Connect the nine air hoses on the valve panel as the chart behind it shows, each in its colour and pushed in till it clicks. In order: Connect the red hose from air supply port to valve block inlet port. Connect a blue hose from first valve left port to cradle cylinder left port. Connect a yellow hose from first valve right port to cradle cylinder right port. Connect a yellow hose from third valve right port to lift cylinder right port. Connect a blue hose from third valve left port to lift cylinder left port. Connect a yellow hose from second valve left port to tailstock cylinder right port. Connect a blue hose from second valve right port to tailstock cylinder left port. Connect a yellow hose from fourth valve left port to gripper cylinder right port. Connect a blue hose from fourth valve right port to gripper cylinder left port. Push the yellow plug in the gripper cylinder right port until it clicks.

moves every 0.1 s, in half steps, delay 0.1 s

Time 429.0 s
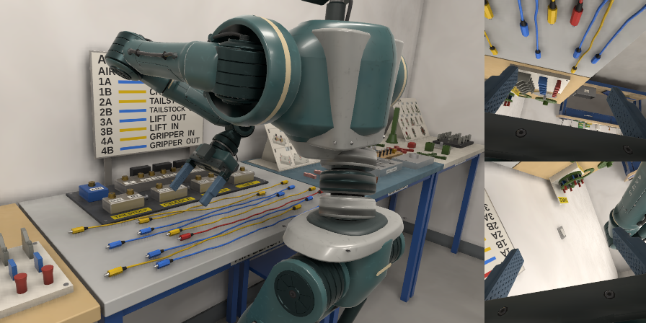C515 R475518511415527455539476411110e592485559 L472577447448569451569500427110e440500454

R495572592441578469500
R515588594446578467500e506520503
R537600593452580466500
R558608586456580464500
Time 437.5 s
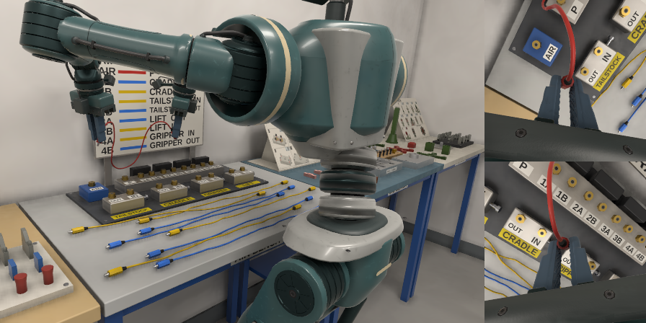C515 R447557527478597513498486599012e531500542 L405557489505597522589506454012e423494405

R403524486492514533500 L457520535526492483500
R415532490492514533500 L466526534528492483500
R427538491492514533500 L472532531528492485500
R436546492493512527500 L477544527522494487500
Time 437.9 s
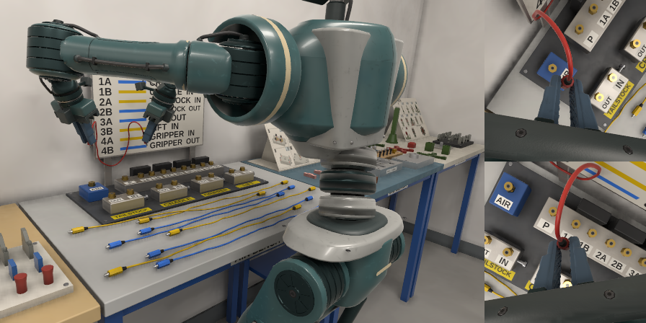C515 R424563523455589511513495599012e522510533 L395563498517588544592502461012e422505409

R444558495496510520500 L482556528517496490500
R458568499499506512500 L489566523
R474570501 L496568518e506530531
R486554502 L501550512500498500500
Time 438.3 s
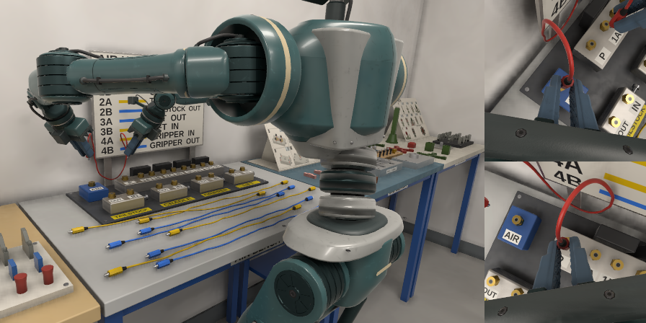C515 R413575522445583511520500598012e517519523 L392576503521582553593500463012e424514416

R494534501 L501532506
R498516500 L502514502
R500506502
hold
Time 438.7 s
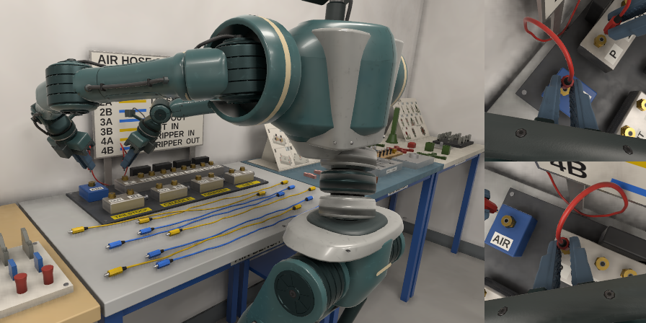C515 R411581523444582511520500598012e516522520 L392582504521582554593500464012e424516418

hold
R502506496 L505512495
R503514494 L507524493
R502518496 L505532495
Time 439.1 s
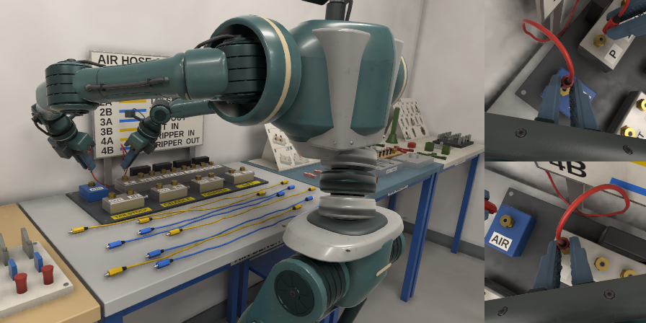C515 R412582523445582511520500598012e516522520 L393582504521582553593500464012e424516417

R500516498 L500530498
R500516500 L500526500
R502518500 L500520500
R502520498 L500522500
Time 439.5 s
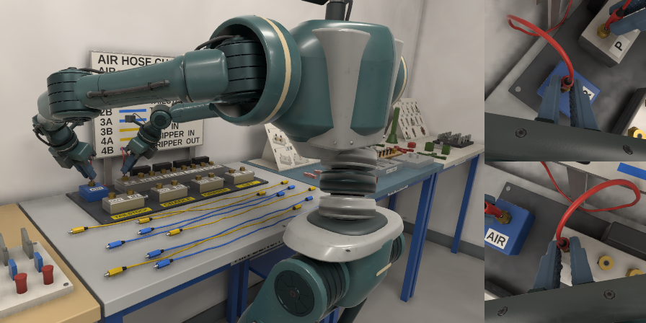C515 R412586522444582512520500598012e516525518 L393588503521582554593500464012e425520418

R502524498 L498526500
R504526499 L498528500
R504528499 L498530498
R504530499 L498532498
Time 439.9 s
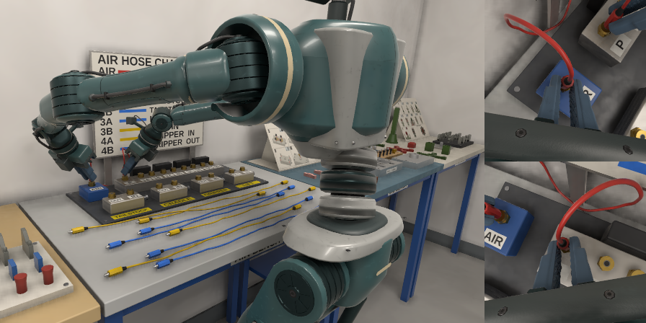C515 R412587522443581512520499598012e516525518 L393590503521581555593500464012e425521418

R504532499 L498534498
R504528499 L498528498
L498530498
R504524499 L498526498
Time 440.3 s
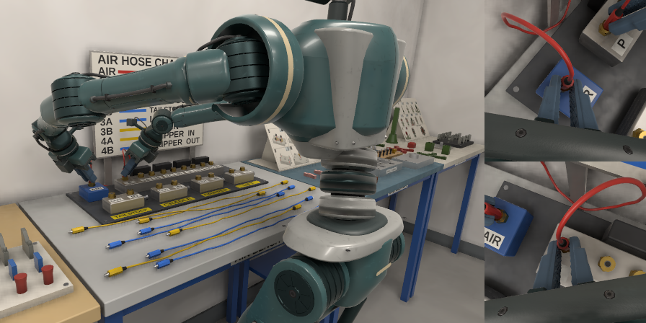C515 R412588522442581512520499598012e516526517 L393591503521581555593500464012e426522418

R504518499 L498520500
R502514500 L500514500
R502508500 L500510500
hold
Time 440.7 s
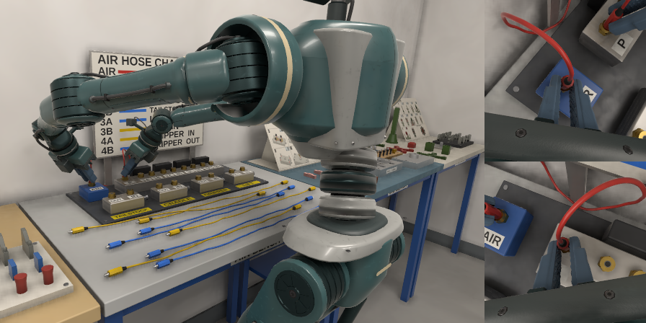C515 R412588522443581512520500598012e516526517 L393591503521581555593500464012e425522418

hold
R498502500500500500500 L498502500500500500500
hold
hold
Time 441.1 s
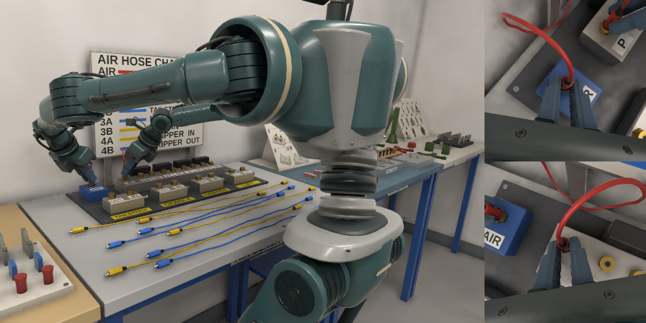C515 R412588522443582512520500598012e516526517 L393591503521581554593500464012e425522418

hold
R500500500
hold
hold
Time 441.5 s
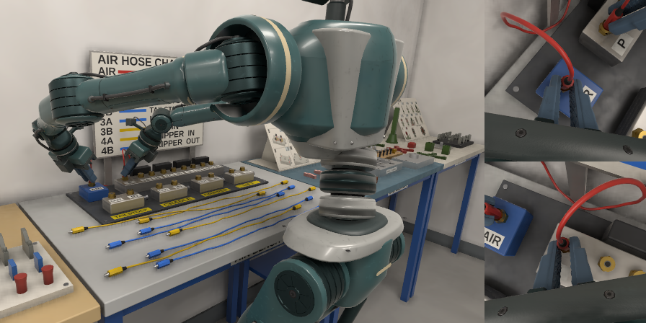C515 R412588522443582512520500598012e516526518 L393591503521581554593500464012e425522418

hold
R498500500500500500510 L498500500500500500510
R498500500500500500508 L498500500500500500507
hold
hold
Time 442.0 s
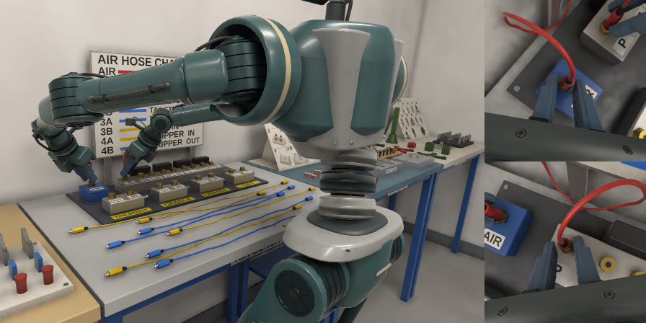C515 R411588522444582511520500598020e516526517 L393591503521581554593500464019e425522418

L502500500
hold
hold
R502500500
R512492497500500498500 L497492492498500502500
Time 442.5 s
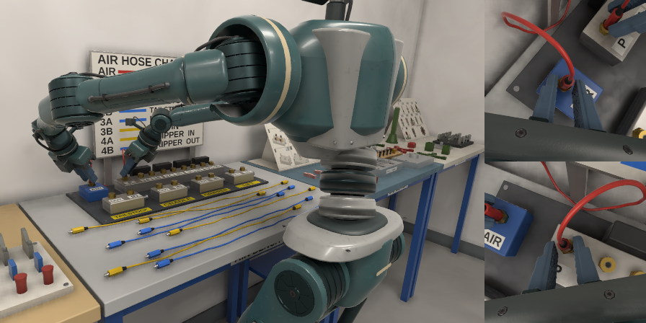C515 R411588522443582512520500598020e516526517 L393591503521581554593500464019e425522418

R523478497 L496478481
R539450495 L494450467
R555428493498498498500 L493426455
R561428495502494486500 L500428452489504507500
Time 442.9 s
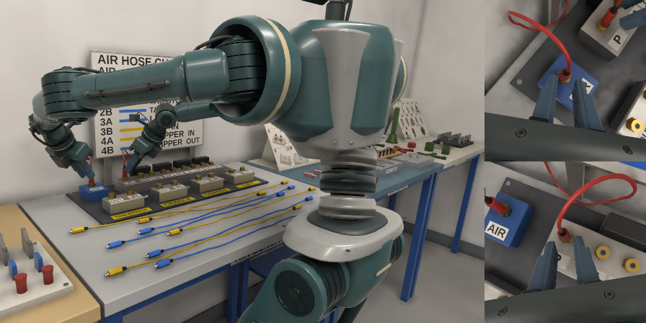C515 R416582521444582512520499598020e521523527 L392585499521582554593500464019e424518412

R561444495507488475500 L508446453478506513503
R563456496510486469500e511454522 L514458455474506515500
R569462498510484467500e512454520 L518462454472508517500e497448475
R577466499508484465500e512458518 L524466453472508517500
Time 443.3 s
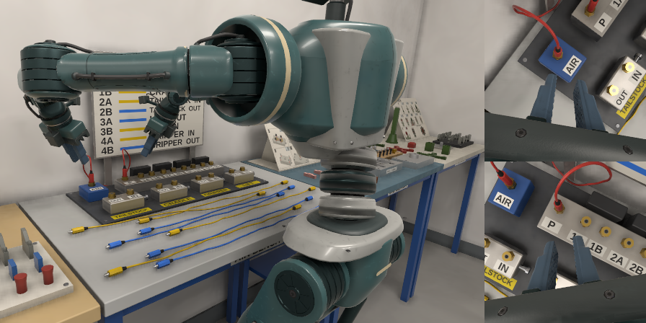C515 R430569520456589512512493599020e526513537 L393572489515590542592503461022e422508402

R585470500508484465503e518462520 L528470449472508517500
R589476501510484465500 L533478446470508516500
R594482503510484465500 L537482446470506518500
R600488506510484465500 L543486445472506519500
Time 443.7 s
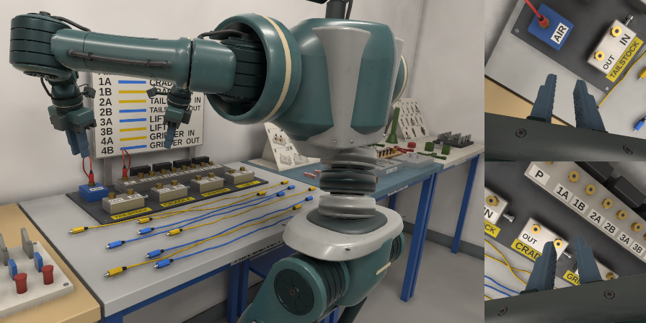C515 R451562520481597515495484598023e531503542 L400564476502598519588507454022e423497395

R604492509510484465500 L545490443472508517500
R608498509510484465500e528478522 L547498443470508516500
R610504509508484465500 L547504443470508516500
R611508512508484465500 L549508444470506516500e502488496
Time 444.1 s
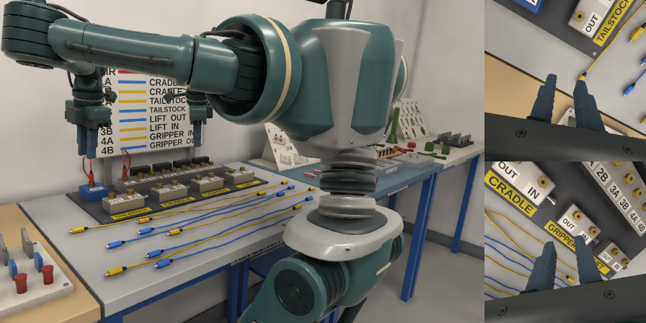C515 R474561521503598522478479595023e538499548 L409563463487599498584509447022e424495391

R611512514510484465500 L549512446472506517500
R607518515510484465500 L549518446472508517500
R605524517510484465500e519484510 L547524447470508516500
R601528518510484465500e512466503 L542528451470506516500
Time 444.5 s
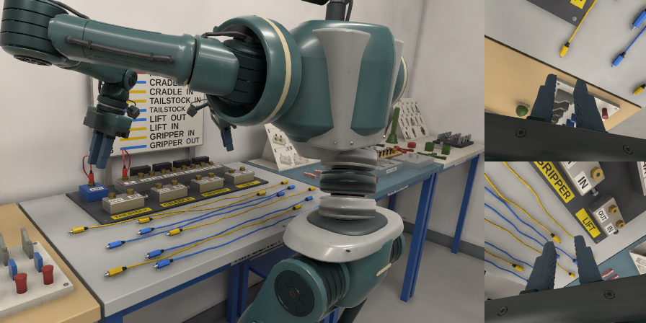C515 R495564523522593529464480591023e543499551 L419565452475595481580509441022e424494391

R596532520508484465500e504472499 L538532454470506516500
R590536519508484465500e502494500 L535534458472506517500
R582538520510484465500 L531536461472506517500
R574540519510484465500 L526540465472508517500
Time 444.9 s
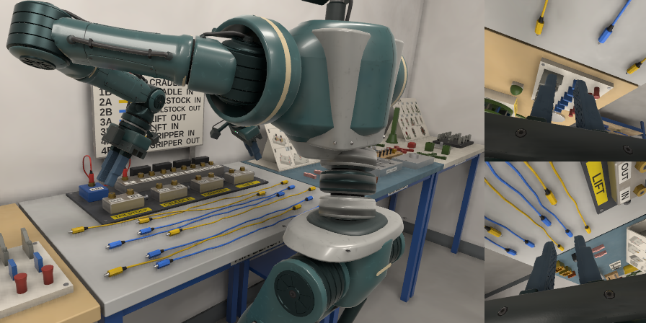C515 R519572528543581541446486583023e545495552 L428572440459582461576506435022e423497401

R566542518510484467500 L522542468472508519500
R556542519510484467500 L517542474472506519500
R546544518510486469500 L515544480472506517500
R537548513507490477500 L510550483478504511500
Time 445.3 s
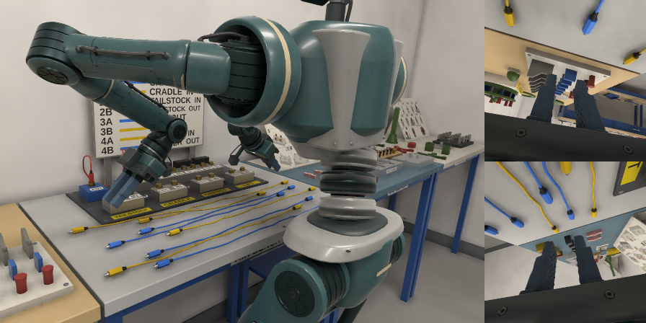C515 R532580531554566551435494576023e543501551 L432580434447567449572503430022e423503413

R527550507504492484500 L508550487487502506500
R518542504503496492500 L505542491e507526525
R508530501 L505530495e504516513
R502516498 L502514498500500500500
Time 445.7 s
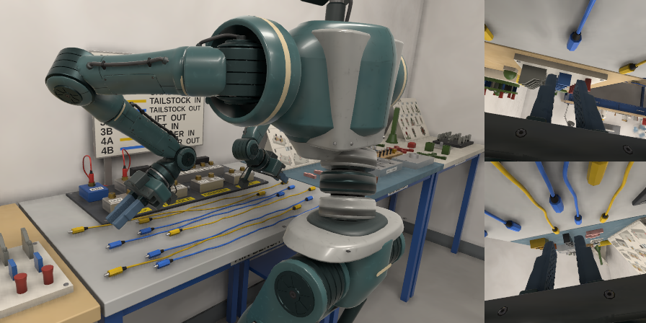C515 R538591533559557557431500572023e540511549 L434590431441558443570500428022e424511422

hold
L500500500
hold
R500502500500500500493 L500502500
R500510500 L500510502
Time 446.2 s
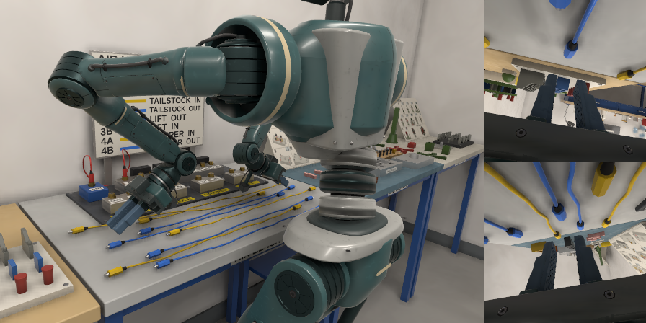C515 R539593533559557557431500572023e539512548 L434592431441557443570500428022e425513423

R500522502 L498522502500502500500
R498528502500502500500 L498530502
R498530500 L498532500
R500528500 L500528500
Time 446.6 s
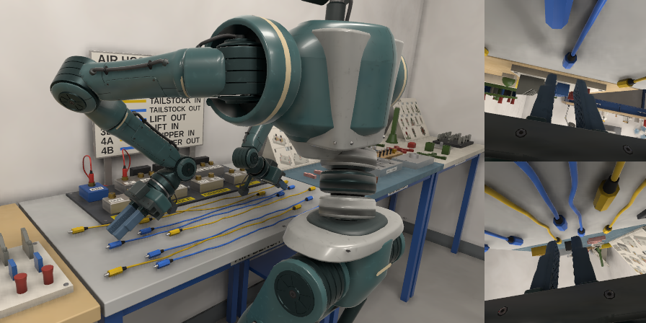C515 R538597534560557557431500573016e539515547 L434597431441557443569500428022e425515424

R500524500 L500522500
R500518500 L500516502
R500510500 L500510500
R500506500 L500506500
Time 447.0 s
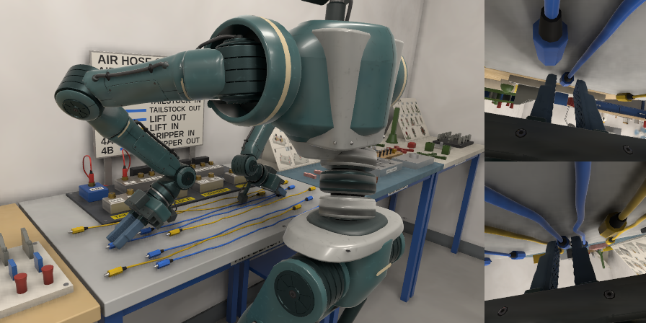C515 R538602533560557557431500573016e538519546 L433602431441557443569500428022e426519425

L500502500
hold
R500504500498500500484 L500502500500500500478
hold
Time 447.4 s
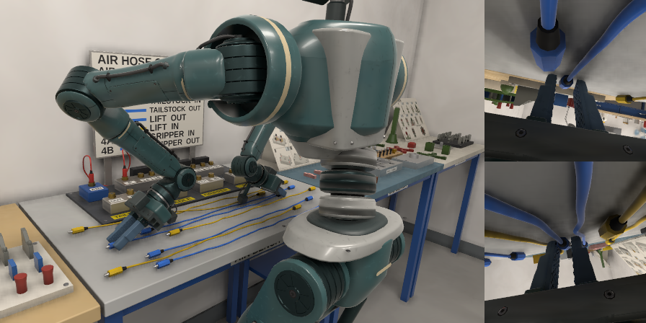C515 R538602533560556557431500573016e538519546 L434602431441557443569500428022e426519425

hold
hold
hold
hold
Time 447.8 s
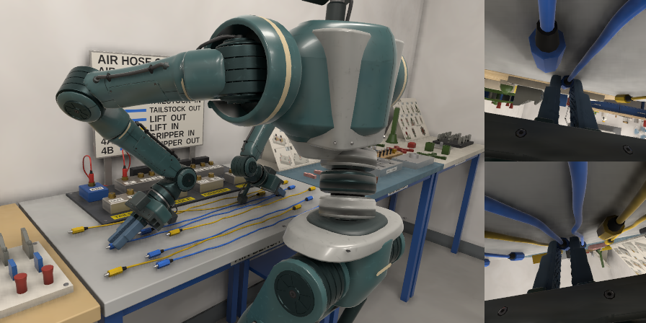C515 R538602534560556557431500572013e538519546 L434602431441557443569499428012e426519425

R500490498 L498486504
R498472498496500501500e503472508 L497468506504500499500
R490444499495504509500e514446520 L499444508511496495500
R480426496490506519500e527430527 L502426514519490492500
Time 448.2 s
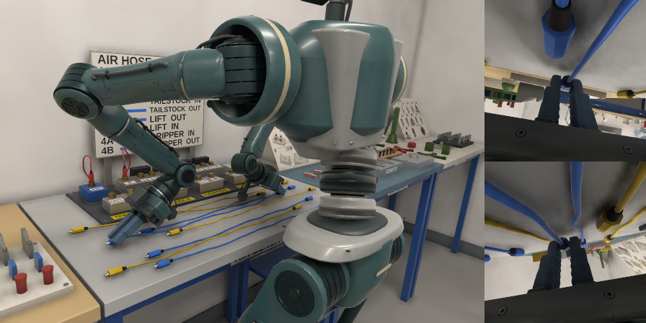C515 R538598533559558556431500573013e539513548 L433597432442559444569501428012e425514422

R468422494487508525500 L503422523525488491500
R458426495485510526500 L505426529529486490500
R448432494483510526500 L506432535531486490500e498448451
R438436492482508528500 L505434541531486490500
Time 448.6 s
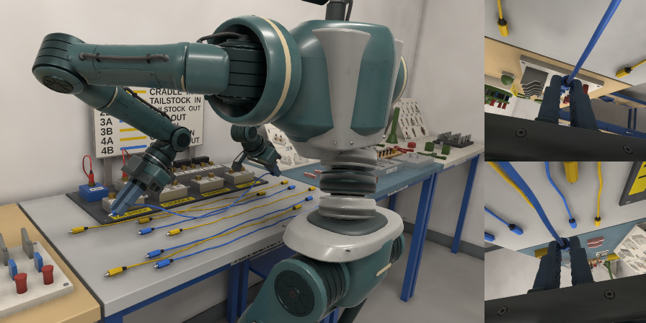C515 R530581532550574546437495577013e548498553 L434581438452574453576509436012e422501410

R428440495484508528500 L506438547530486488500
R420442496484508528500 L506442553532486488500
R412448495484510528500 L507448557532486488500
R404454496484510530500e499478496 L507452559532484488500
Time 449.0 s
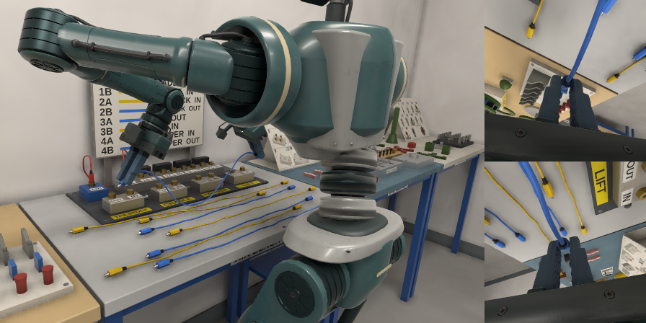C515 R516569532536587535442492581013e552492554 L436569447462586466583515446012e423496404

R400460498484508530500e491484493 L508460563532486488500
R396466497484508528500e485496492 L508466565532486488500
R393474499484508528500e479502489 L508472567531486490500
R391480501484508530500 L508478567531486490500
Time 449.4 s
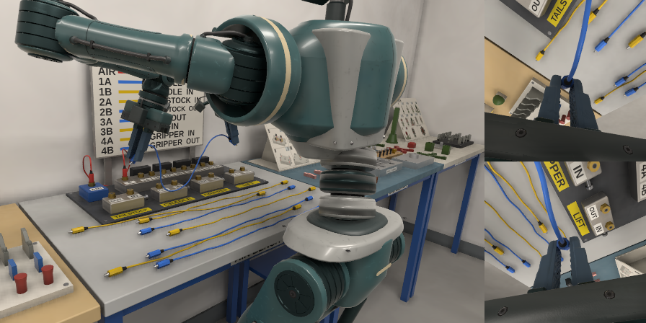C515 R494559531518596522450490586013e549489553 L438559461474595484590518460012e423492402

R391486501484508530500 L508484567532486488500
R391490501484508530500 L508490567532486488500
R391498499484508530500 L506498567532486488500
R393506501484508530500 L506504565534486488500
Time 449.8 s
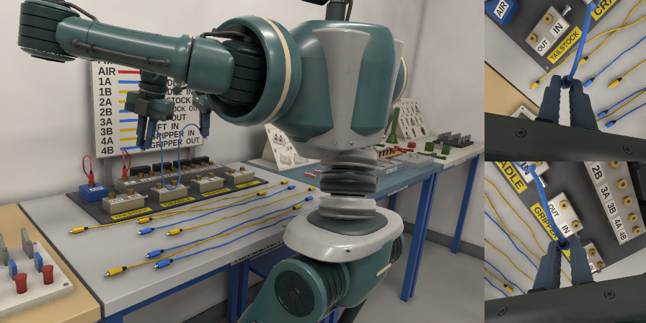C515 R469555532497600509458490590013e543492550 L440556476484599505595517475012e423493403

R399512502484508530500e470530482 L506510563534486488500
R405518500484508530500e470528480 L505516559532486488500
R411526499484508530500 L505522555532486488500e498520498
R420532498484508530500 L504530551534486488500
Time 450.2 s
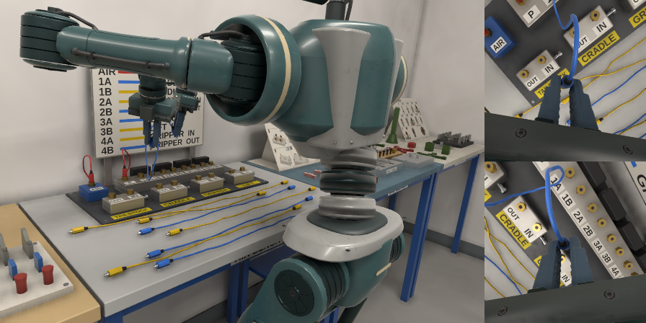C515 R447556532475597498466493594013e535499546 L442558490491596527599512489012e423498404

R430536497484508530500 L502534547533486490500
R438544496484510530500 L503542543531486490500
R444554497487508525500 L501554538528488489500
R452564496490506519500 L500566534521492493500
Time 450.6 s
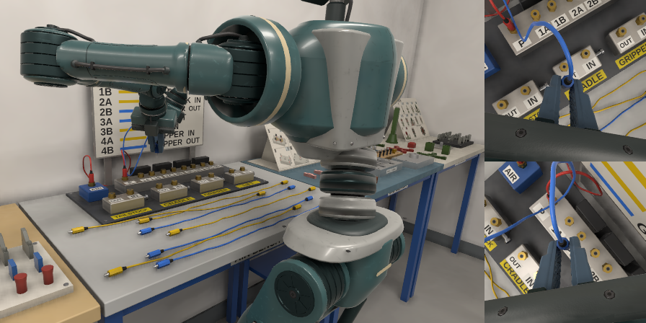C515 R431563533453588489474498596013e532509543 L443565501495587549600504502012e422504404

R464572496495502511500 L499574526513496496500
R476574495 L500574518
R486558496 L501556510
R494536497 L501534506
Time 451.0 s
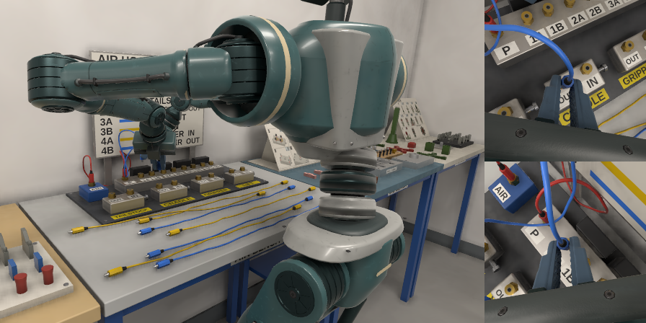C515 R422578532445582486476500597013e527521536 L443581507497582558600499506012e423515407

R498516498 L500516502
hold
hold
hold
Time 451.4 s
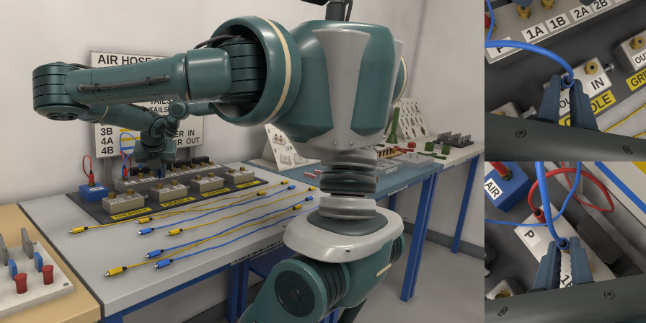C515 R421583532445582487476500597013e525523533 L443585508497582558600500506012e423517408

R502506500 L498504502
R502510500 L494510501
R500512502 L496512501
R500512500 L498512500e500496504
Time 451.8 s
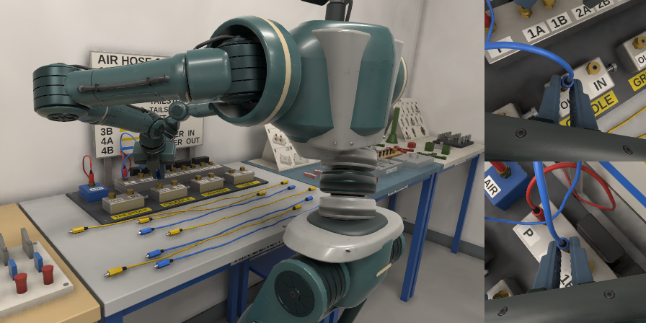C515 R422584532445583487476500597013e526524533 L442587508497582557600500506012e423518408

R500514500 L498514500e500500502
R502516500 L500516500e502508502
R502520500 L498520498
R502524500 L498524498
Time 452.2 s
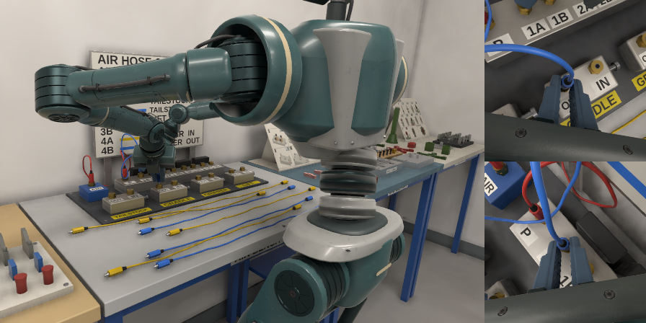C515 R422586532444582487476499597013e525525532 L442589508497581558600500506012e424518409

R502526500 L498526498
R502528500 L498528498
R504530500 L498530498
R504532500 L498532498
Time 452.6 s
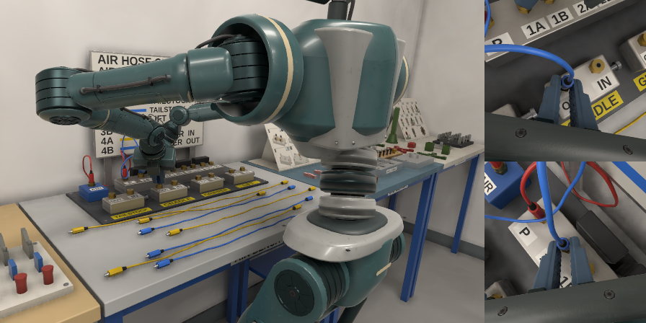C515 R422587532443581487476499597013e525526531 L442591508496581559600500506012e424519409

R504526500 L499526496
R504528500 L499528496
R502524500 L498524498
R502518500 L498518498
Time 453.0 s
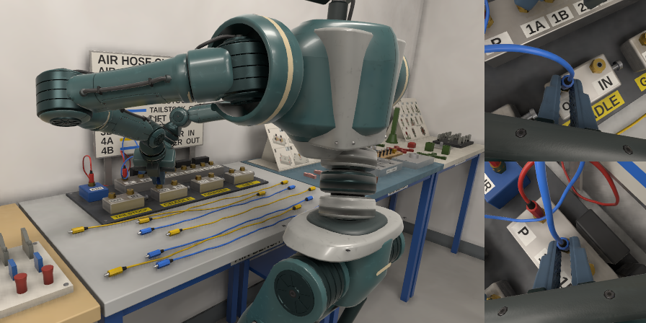C515 R422588532443581487476499597013e525527531 L442591508496580560600500506012e424520409

R502512500 L498512500
R500508500 L498508500
hold
hold
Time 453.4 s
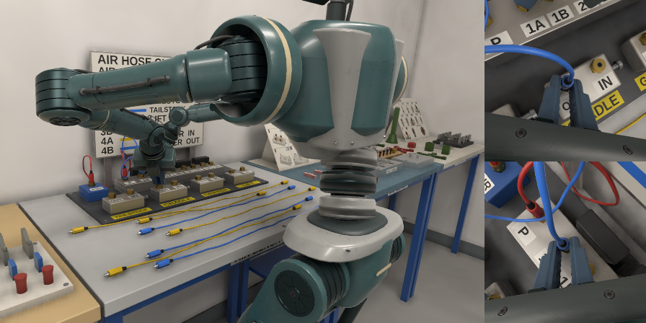C515 R421588532444582486476500597013e525527531 L442591508497581558600500506012e424520409

R498502500500500500500 L498502500500500500500
hold
hold
hold
R500500500 L500500500
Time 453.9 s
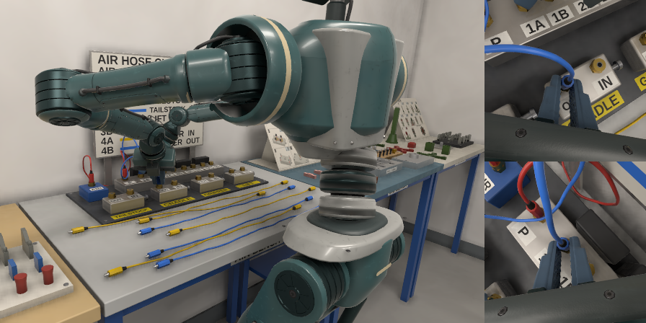C515 R421588532444582486476500597013e525527531 L442591508497581558600500506012e424519409

hold
hold
hold
R500500500500500500510 L500500500500500500510
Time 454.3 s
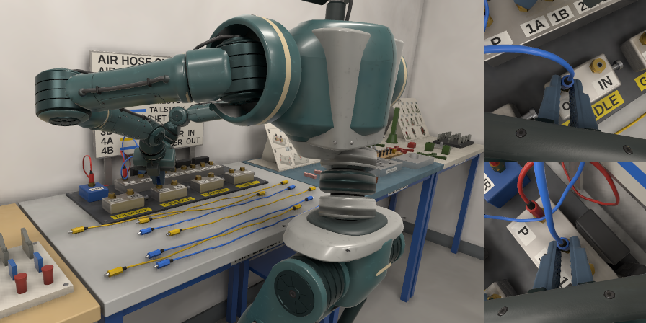C515 R421588532444582486476500597013e525526531 L442591508497581558600500506012e424519409

R500500500500500500507 L500500500500500500508
hold
hold
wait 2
R508492503 L499492492498500500500
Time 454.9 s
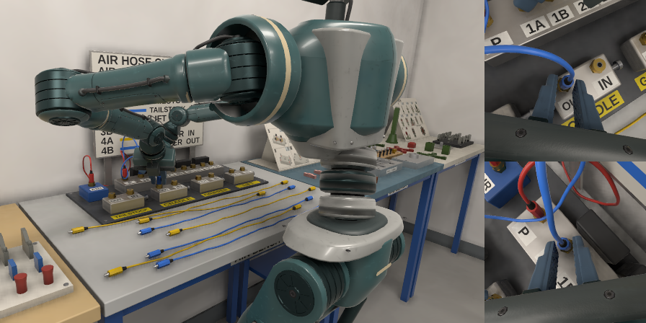C515 R421588532444582486476500597020e525526531 L442591508497581558600500506020e424519409

R520478504500500498500 L500478482
R535452506 L502452466
R550432506500500498500 L501430456498500502500
R556430507505498491500 L500428454489504505500
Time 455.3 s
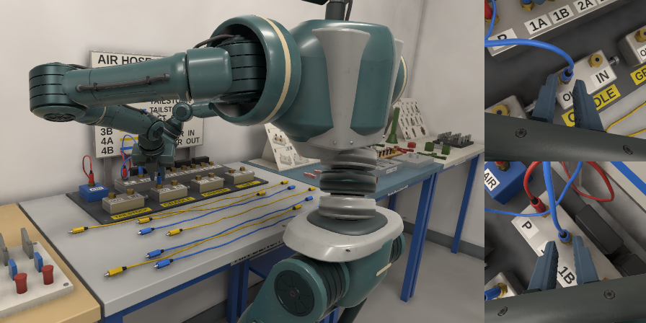C515 R426582533445582487476500597020e530523538 L442585504497582558600500506020e423516404

R556440503511494479500 L497440457481510508500
R556452501513492473500e506444517 L491450459475514509500
R561458499516492470503e505442511 L489456460471516510503
R567462496516492468500e505448509 L487460460468518512500e497478506
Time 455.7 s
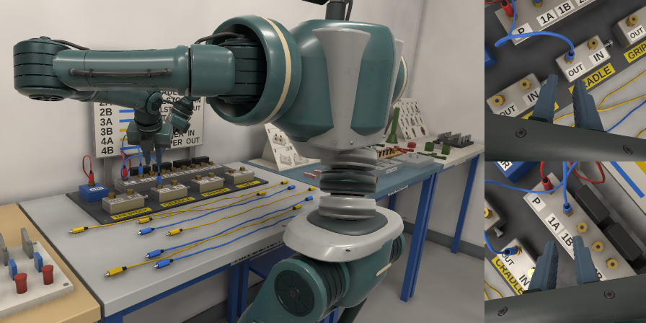C515 R438569533456589491473496596020e537512547 L441571494495588547600506500020e423507398

R571466495516490468500e507454507 L483464458468518512500e501464508
R575472495516490468500e509458507 L479470455468516512500e501456506
R580476492516492470500e507460505 L477472455470516512500
R584484490516492470500 L476480453468516512500
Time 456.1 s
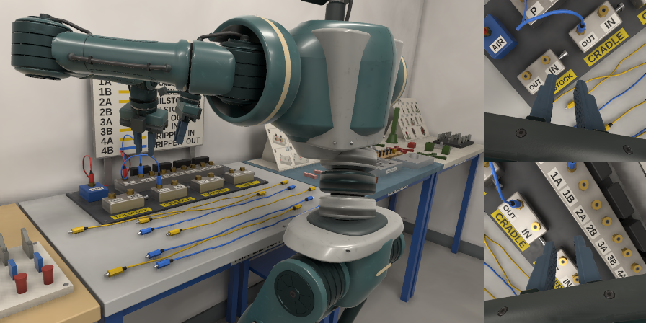C515 R454561532478598500465492593023e539501548 L437563485491596527598513484023e423499398

R586488492518490468500 L473484454468516512500
R588494493518490468500 L471490454471516510500
R590500493516492468500 L467496454470516512500
R590506493516492468500 L467504454470516512500
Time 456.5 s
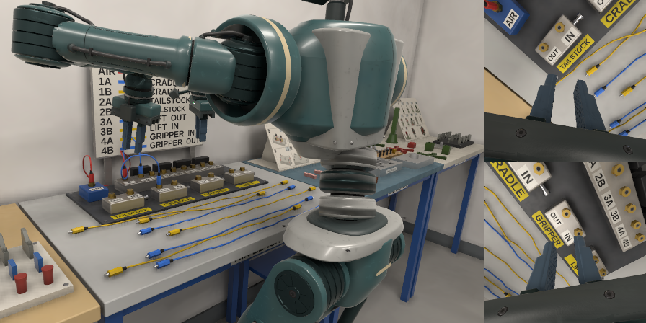C515 R475559530503599514456489589023e543494550 L430559473484599504593517467023e423495399

R587512495516492468500e502482498 L467510454470516512500
R585518496516492468500e500488498 L465516455470516512500
R583522496516492468500 L465520455470516512500
R579528500516492468500 L465526457470516512500e499500510
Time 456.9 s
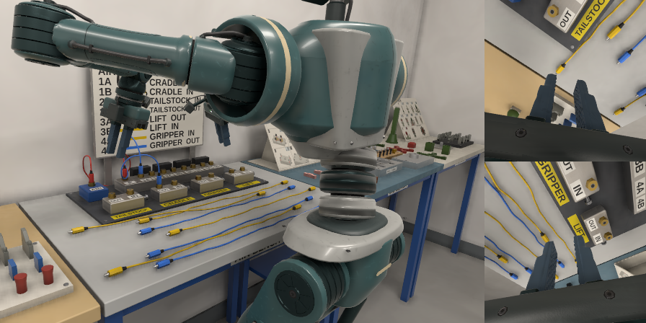C515 R492561528522594525449490585023e544492550 L423561464475596487587516454023e423494399

R574534501516490468500 L467532460470514512500e498500514
R568538504516490470500e479510487 L468538462470514512500
R562540508518492470500e468502478 L468542464470516512500
R553542509518492470500e465510476 L470546466470516512500
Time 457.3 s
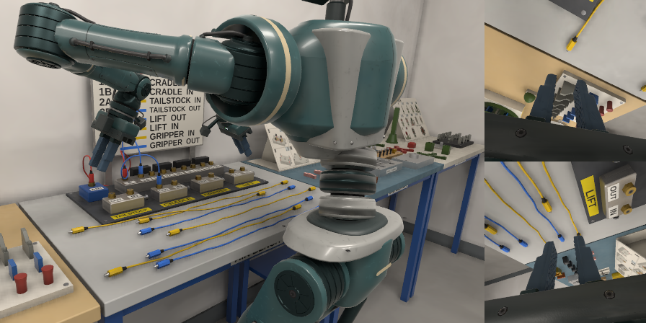C515 R508569528541583538441493580023e541494549 L416568455463588469579512440023e423495402

R545546510516492470500 L473550471470516512500
R537550511516492470500 L477554477471516510500
R531550512516492472500 L480556479472516511500
R523554509511494479500 L486560484481512508500
